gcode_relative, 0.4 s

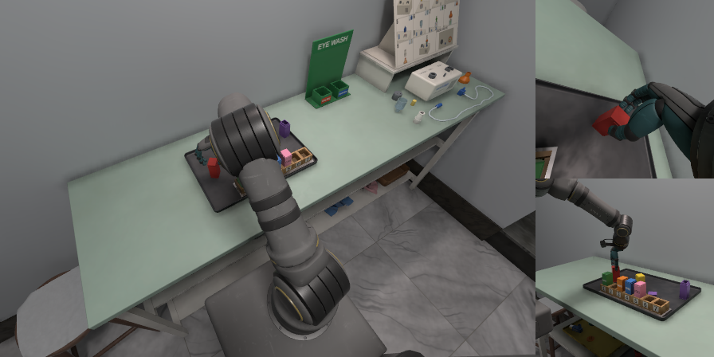R 536 7 71, -1 2 -100, 55 83 1, 36, tips 13 14 104, 18 63 105, 3 63 105. Base. Camera 3 120 666, 51 -31 -80, -52 -86 0

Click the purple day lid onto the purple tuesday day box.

G91 G1 X-1.0 Y-13.1 Z22.7 A0.0 B0.0 C-1.5 S36.0
